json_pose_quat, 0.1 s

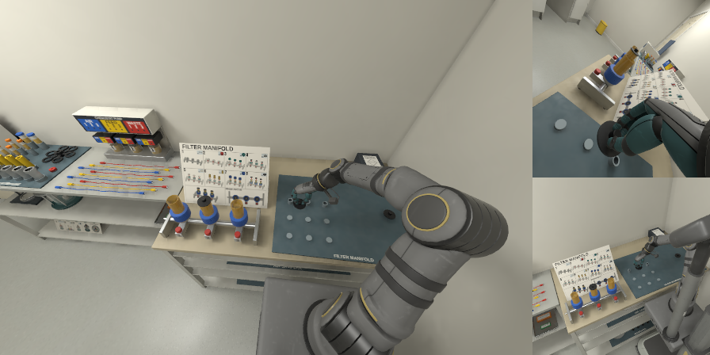R 449 79 968, 0 0 -100, 14 99 0, 10, tips 13 28 105, 18 51 106, 4 49 105. Base. Camera 19 168 1550, 68 8 -73, 11 -99 0
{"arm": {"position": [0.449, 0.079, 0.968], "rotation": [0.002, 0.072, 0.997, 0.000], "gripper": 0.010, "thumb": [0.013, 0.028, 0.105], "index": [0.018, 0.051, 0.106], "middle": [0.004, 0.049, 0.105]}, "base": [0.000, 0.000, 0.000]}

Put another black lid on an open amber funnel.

{"arm": {"position": [0.434, 0.142, 0.991], "rotation": [-0.003, -0.019, 1.000, 0.003], "gripper": 0.000, "thumb": [0.014, 0.035, 0.103], "index": [0.018, 0.046, 0.104], "middle": [0.003, 0.047, 0.105]}}
